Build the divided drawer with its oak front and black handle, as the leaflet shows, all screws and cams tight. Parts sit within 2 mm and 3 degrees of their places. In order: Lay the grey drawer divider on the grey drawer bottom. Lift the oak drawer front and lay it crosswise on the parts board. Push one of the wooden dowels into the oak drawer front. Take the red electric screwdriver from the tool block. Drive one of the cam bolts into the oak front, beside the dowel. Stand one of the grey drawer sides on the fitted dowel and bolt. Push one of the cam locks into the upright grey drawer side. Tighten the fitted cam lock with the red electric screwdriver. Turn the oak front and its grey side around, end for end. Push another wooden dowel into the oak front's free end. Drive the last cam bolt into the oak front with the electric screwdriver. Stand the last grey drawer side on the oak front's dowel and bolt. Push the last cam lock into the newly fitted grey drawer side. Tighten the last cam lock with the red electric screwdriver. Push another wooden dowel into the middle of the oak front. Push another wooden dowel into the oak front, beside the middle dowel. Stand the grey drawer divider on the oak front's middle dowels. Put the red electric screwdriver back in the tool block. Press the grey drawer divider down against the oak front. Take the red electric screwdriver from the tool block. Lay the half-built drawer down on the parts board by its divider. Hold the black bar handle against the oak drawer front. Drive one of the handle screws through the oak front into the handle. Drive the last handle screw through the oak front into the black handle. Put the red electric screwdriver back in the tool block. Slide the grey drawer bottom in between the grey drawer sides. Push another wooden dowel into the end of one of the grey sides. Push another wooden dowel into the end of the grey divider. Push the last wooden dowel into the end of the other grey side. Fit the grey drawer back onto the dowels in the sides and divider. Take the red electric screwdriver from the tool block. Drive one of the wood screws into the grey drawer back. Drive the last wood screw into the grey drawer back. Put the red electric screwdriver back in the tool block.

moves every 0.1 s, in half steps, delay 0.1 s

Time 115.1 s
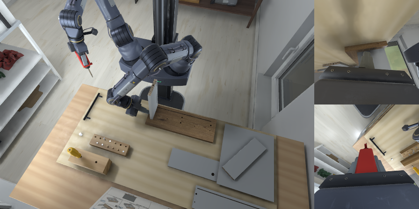C559 R403681420489599494557501418042e418608500 L487740375573568497528474593000e497643388

hold
L506500500
L508500500
L510498498
L508498500
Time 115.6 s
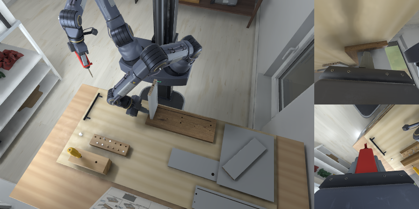C559 R403681420489599494557501418042e418608500 L487740375573568497528475593000e497643388

L508498500
L507500501
L507500501
L507500501
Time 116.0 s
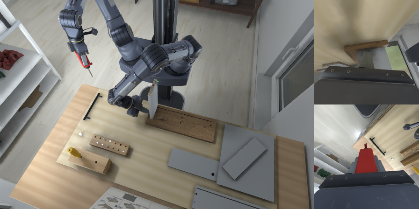C559 R403681420489599494557501418042e418608500 L488739374573568497528475593000e498642387

hold
L506498500
hold
L506500500
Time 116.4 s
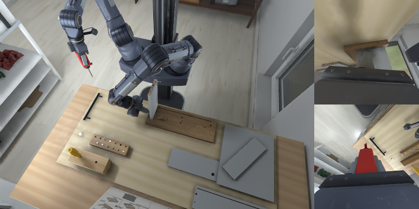C559 R403681420489599494557501418042e418608500 L489739374573568497528475593000e498642387

hold
hold
hold
R507502498501502496500 L483500507
R512510495501504490500 L464498508499500501500
